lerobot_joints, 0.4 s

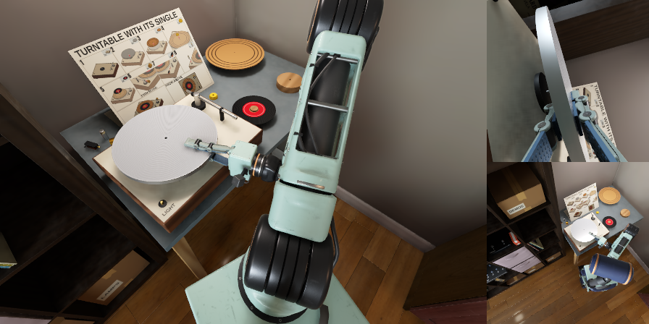R joints 46 52 4 141 -86 -89 -103, 430 14 940, 74 67 2, -1 -2 100, 14. Torso joints 313. Base. Head -29 53. Camera -14 99 1441, 52 -29 -80, -49 -87 0
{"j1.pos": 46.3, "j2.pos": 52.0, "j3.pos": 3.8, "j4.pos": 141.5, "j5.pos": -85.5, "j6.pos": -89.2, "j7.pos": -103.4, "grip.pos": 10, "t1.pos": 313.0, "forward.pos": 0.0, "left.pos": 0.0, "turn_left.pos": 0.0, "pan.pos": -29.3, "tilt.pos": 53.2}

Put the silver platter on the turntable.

{"j1.pos": 46.8, "j2.pos": 56.5, "j3.pos": 4.4, "j4.pos": 139.0, "j5.pos": -87.0, "j6.pos": -91.6, "j7.pos": -105.8, "grip.pos": 0, "t1.pos": 313.5, "forward.pos": 0.0, "left.pos": -0.1, "turn_left.pos": 0.0, "pan.pos": -29.3, "tilt.pos": 53.2}
